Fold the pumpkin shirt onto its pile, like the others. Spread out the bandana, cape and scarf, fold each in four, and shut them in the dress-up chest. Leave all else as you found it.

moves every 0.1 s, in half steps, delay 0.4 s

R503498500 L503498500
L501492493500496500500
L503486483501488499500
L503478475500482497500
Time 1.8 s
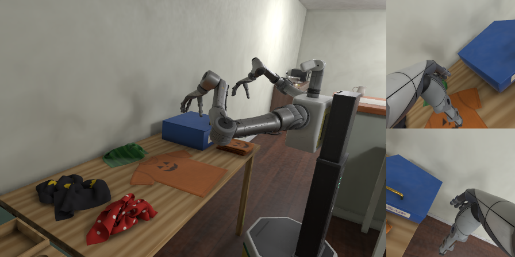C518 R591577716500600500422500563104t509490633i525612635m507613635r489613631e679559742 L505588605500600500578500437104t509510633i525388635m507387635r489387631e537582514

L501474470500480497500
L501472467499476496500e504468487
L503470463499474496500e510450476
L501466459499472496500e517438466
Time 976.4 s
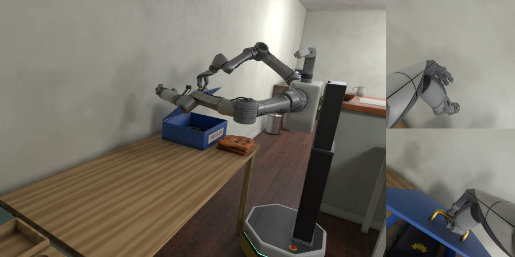C518 R519568688500600500413500549000t517543633i524555636m506553635r489556631e618497723 L464558626491490599599514510057t513486634i525413635m506413635r489412631e562560524

R540534483501500504500t492521491
R538538484504500504500t491521491i497481491m500496497
R537538486504500504500t491521491i498479490m500497498
R534540486501500504500t491521492i497480491e486514492
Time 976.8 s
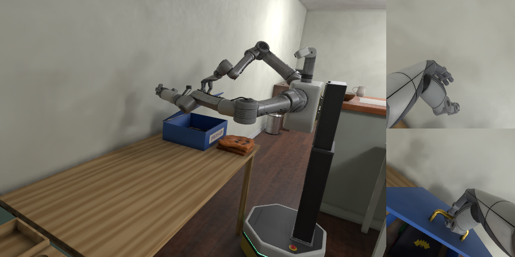C518 R525576684496600502413495548000t517543633i524555636m506553635r489555631e619496723 L464558626491490599599514511057t513486634i525413635m506413635r489412631e562560524

R534540486501500504500t491521491i497482492
R531540486503500503500t492521491i496484493m499496498
R528540489503500503500t491521491
R527538490501500504500t492521491
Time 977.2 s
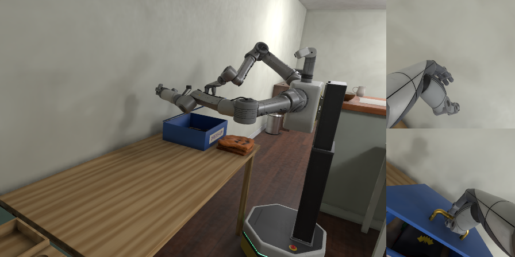C518 R531584681492600505413491548000t517543633i524554635m506552633r489555631e618498723 L464558626491490599599514511057t513486634i525413635m506413635r489412631e562560524

R525538489501500504500t492521491i494488495r500496498
R523538489503500503500t492521491i493489495
R521534490503498503500t492521491i493487495
R518534493503498503500t492521491i495485493e483522492
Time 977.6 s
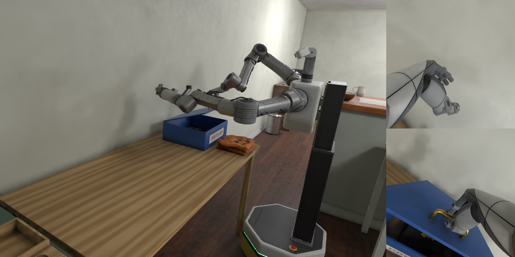C518 R535593679489599506413488548000t517543633i528554636m506551633r489554630e616501723 L464558626491490599599514511057t513486634i525413635m506413635r489412631e562560524

R517532494t491520491i495483492e484520490
R516528496501500501500t492521491i494484493e486520492
R514524494501498501500t492522491i493490496
R514520494501498501500t492522491i493489495
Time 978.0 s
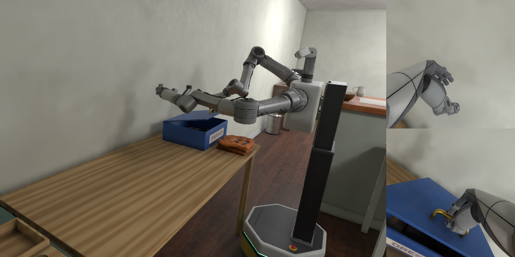C518 R538601677486599507414484549000t517543633i526555636m506551633r489555630e612506722 L464558626491490599598514511057t513486634i525413635m506413635r489412631e562561524

R513518496501498501500t492522491i493487494
R510514499t492521491i494484493
Rt491520491i495483492
Rt492521491r500497499
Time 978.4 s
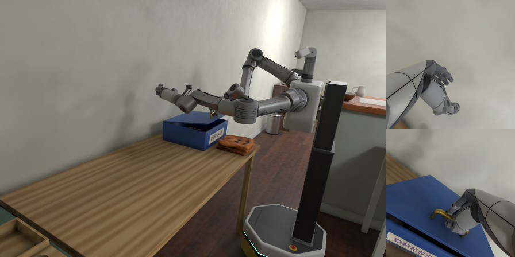C518 R540607677484598508414482549000t517543633i528553635m506550633r489553630e610509721 L464558626491490599599514511057t513486634i525413635m506413635r489412631e562561524

Rt492521491i492488495
Rt492522491i493488495
R508500497t492521491i494486493
R510506499t492521491i495481491
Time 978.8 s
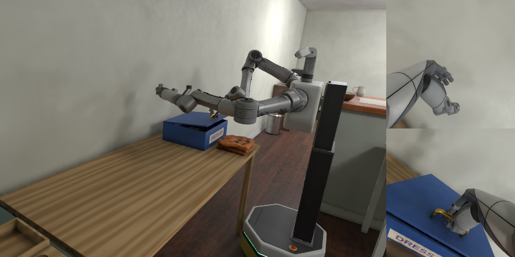C518 R540610676483598509414481548000t517543633i529553635m506550633r489553630e609511721 L464558626491490599598514511057t513486634i525413635m506413635r489412631e562561524

R510510499503500500500t491521491i496480490
R510510499t491520491i496482491
R511506497t492521491i495484493
R510504499500498500500t492521491
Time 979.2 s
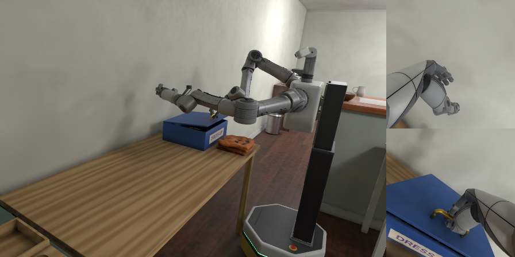C518 R540610676483598509414481548000t517543633i524555636m506550633r489553630e609511721 L464558626491490599598514511057t513486634i525413635m506413635r489412631e562561524

R510504499t491520491i496482491
R510504499t491520491i496480490
R510506499t491520491
R510506499t491520491i496482491
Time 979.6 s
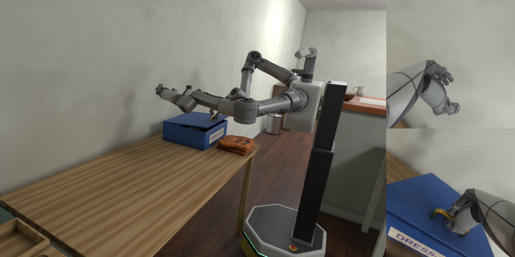C518 R541612676483598510415480548000t518544633i525554635m506550633r489553630e608513720 L464558626491490599598514511057t513486634i525413635m506413635r489412631e562561524

R510504499t491520491i495485493
R508504497t491520491
R510506499501500501500t491520492i496483492
R508506500t491520492i497481491
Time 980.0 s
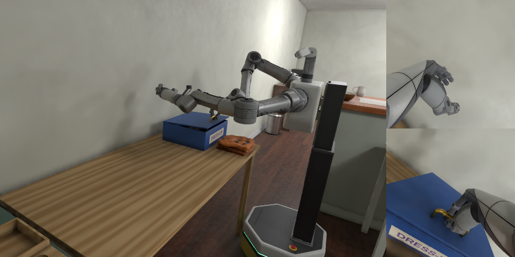C518 R541613676483598510414480547000t518544633i526553635m506550633r489553630e607514720 L464558626491490599598514511057t513486634i525413635m506413635r489412631e562560524

R508506500t491520492
R510506499t491520491
R510506499t491521491i496482492
R510506499t491520491
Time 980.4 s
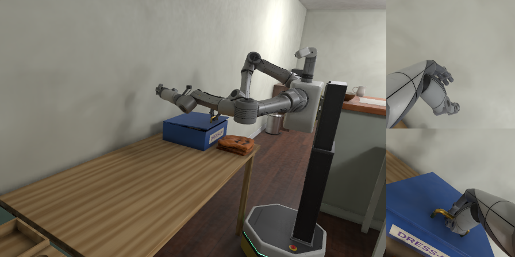C518 R541614676482598510414480547000t518544632i523554635m506550633r489553630e607515720 L464558626491490599598514511057t513486634i525413635m506413635r489412631e562561524

R510506499t491520491
R510506499t491520491
R510506499t491520491e496504493
R510506499t491521491
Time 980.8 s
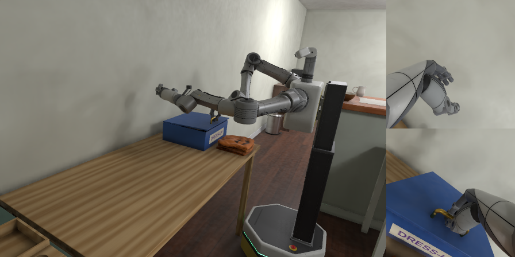C518 R541615676482598510415479548000t518544633i524554635m506550633r489553630e606516720 L464558626491490599598514511057t513486634i525413635m506413635r489412631e562561524

R510504499t491521491
R510504499t491521491
Rt491521491
Rt491521491
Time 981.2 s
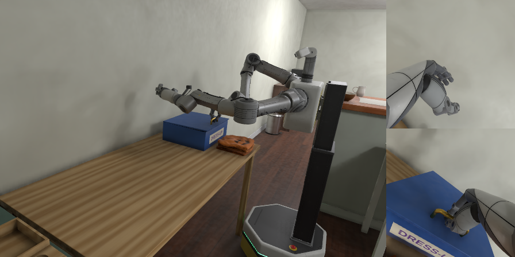C518 R541617675482598510415479548000t518543633i525554636m506550633r489553630e606517720 L464558626491490599598514511057t513486634i525413635m506413635r489412631e562560524

Rt491521491
Rt491521491
R504498501500500500500t491521491
Rt491521491r500499499
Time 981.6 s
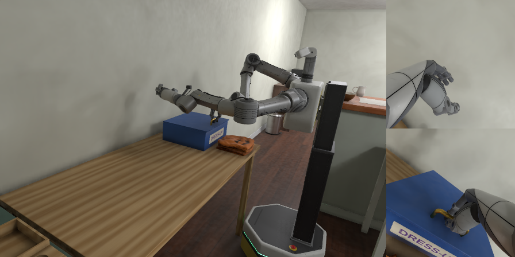C518 R541618675482598511415479548000t518543633i525554636m506550633r489553630e606517719 L464558626491490599598514511057t513486634i525413635m506413635r489412631e562560524

Rt491521491
Rt491521491r500499500
R503498500500500500500t491521491r500499500
Rt491521491
Rt491522491
R504498501t491522491
Rt494515494i497488494m500498499
Rt498505499i499496499m500499500
Rt500499500i500501500m500501500r500501500
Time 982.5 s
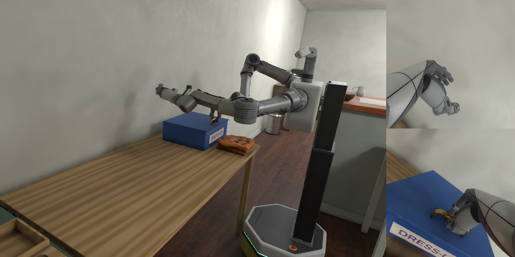C518 R541618675482598510415479548000t517543633i525553635m506550633r489553630e605518719 L464558626491490599598514511057t513486634i525413635m506413635r489412631e562561524

hold
Ri500500499m500502500r500502500
Rt500500499
Rt500498499i500504499m500504500r500504500
Rt499493500i500505497m500511501r500510501
Rt498488501i500519499m500515502r500513501
Rt498487501m501516502r500513501
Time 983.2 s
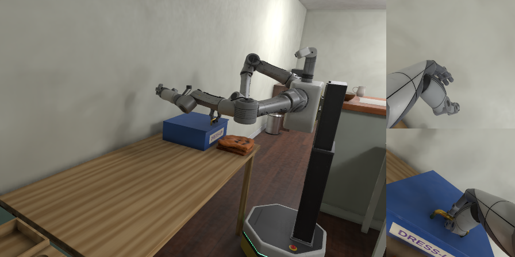C518 R541618676482598511415479548000t517540633i525555636m506551633r489554630e606517719 L464558626491490599598514511057t513486634i525413635m506413635r489412631e562561524

Rt498487501i500515501m501515501r500514500
Rt498488500i500509500m501513500r500512500
Rt498489500i500509500m500512500r500513500
Rt498487500i500510500m500512500r500512500
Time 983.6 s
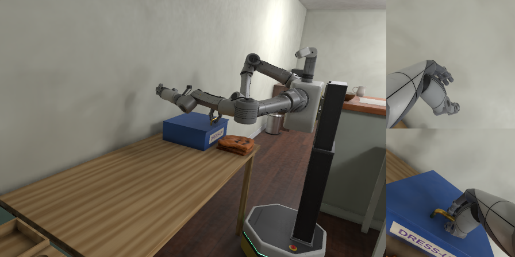C518 R541618676482598511415479548013t516533633i525562634m506562634r489563631e606517719 L465558626491490599598514511057t513486634i525413635m506413635r489412631e562561524

Rt497484499i500511500m500511500r500512500
Rt497483499i500508500m500508500
Rt498485499
Rt498488499
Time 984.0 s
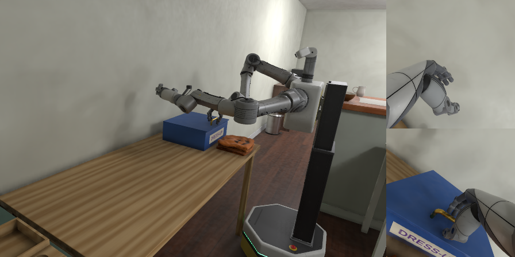C518 R541618676482598511415479548045t513519634i525580635m507580635r489580631e606517719 L464558626491490599598514511057t513486634i525413635m506413635r489412631e562561524

Rt500501500
Rt501508501
Rt501509501
Rt501507500
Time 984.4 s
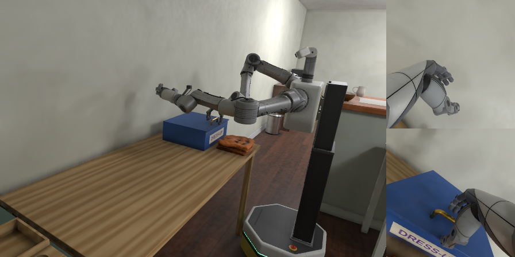C518 R541617676482598510415479548072t511502633i525591635m507591635r489591631e606517720 L464558626491490599598514511057t513486634i525413635m506413635r489412631e562561524

Rt501505500
Rt501504500
hold
hold
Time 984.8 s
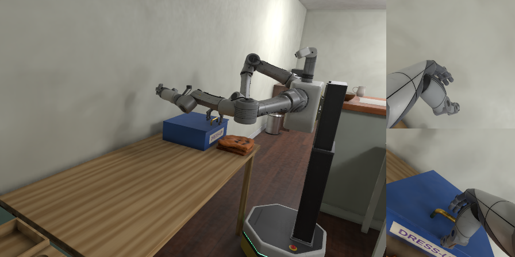C518 R541618675482598511415479548070t511505634i525591635m506591635r489592631e606517719 L464558626491490599598514511057t513486634i525413635m506413635r489412631e562561524

Rt500504501
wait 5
R503496500t501504500
R507488499
R510476499501498501500
R511464497t500500499
R511456497500498500500
R510450501497498497500t500498500e520462506
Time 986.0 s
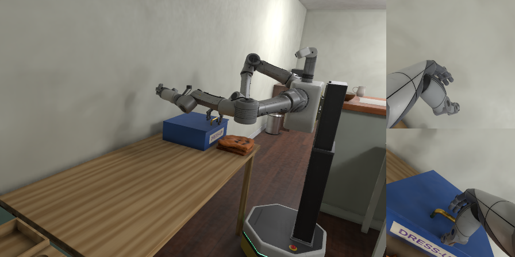C518 R542617675482598510415479548066t512509634i525591635m506591635r489592631e606517719 L464558626491490599598514511057t513486634i525413635m506413635r489412631e562561524

R510446507496496493500e527456510
R513444513497496492500
R517444520496496493500
R520444523496496493500
